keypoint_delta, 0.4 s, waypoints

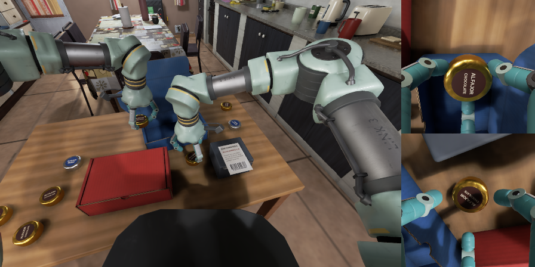R -28 449 367, 4 99 10, -57 10 -82, 69, tips 0 -42 146, 37 21 147, -37 21 147. L -222 392 460, -19 98 6, -79 -19 59, 52, tips 0 34 146, 29 -17 146, -30 -17 146. Base. Head 0 45. Camera 517, 0 71 70, 100 0 0

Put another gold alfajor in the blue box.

R501500500502500504496501496t500500500i500500500m500500500 L542519527509501493487498512t500495499i494504498m506503499 B500500500
